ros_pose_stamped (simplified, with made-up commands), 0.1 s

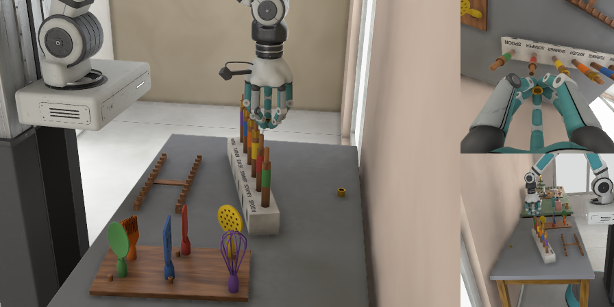R 523 9 222, 0 1 -100, 42 91 1, 14, tips 0 -15 146, 15 -5 145, 9 12 146, -9 12 146, -14 -5 145. Base. Camera 723 -1165 669, -22 89 -41, 97 24 0
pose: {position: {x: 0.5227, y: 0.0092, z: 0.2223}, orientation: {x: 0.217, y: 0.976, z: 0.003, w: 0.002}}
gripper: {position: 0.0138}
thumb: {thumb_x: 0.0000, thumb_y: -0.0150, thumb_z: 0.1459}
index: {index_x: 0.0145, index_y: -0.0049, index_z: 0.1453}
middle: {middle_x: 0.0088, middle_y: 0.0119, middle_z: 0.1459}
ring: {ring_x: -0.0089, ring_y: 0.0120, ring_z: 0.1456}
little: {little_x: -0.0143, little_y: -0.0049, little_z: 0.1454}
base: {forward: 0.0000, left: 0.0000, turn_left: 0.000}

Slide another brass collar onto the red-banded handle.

pose: {position: {x: 0.5143, y: -0.0069, z: 0.2235}, orientation: {x: 0.217, y: 0.976, z: 0.001, w: 0.000}}
gripper: {position: 0.0000}
thumb: {thumb_x: 0.0000, thumb_y: -0.0090, thumb_z: 0.1419}
index: {index_x: 0.0075, index_y: -0.0029, index_z: 0.1413}
middle: {middle_x: 0.0048, middle_y: 0.0049, middle_z: 0.1409}
ring: {ring_x: -0.0049, ring_y: 0.0050, ring_z: 0.1416}
little: {little_x: -0.0083, little_y: -0.0019, little_z: 0.1414}
base: {forward: -0.0001, left: -0.0001, turn_left: 0.000}
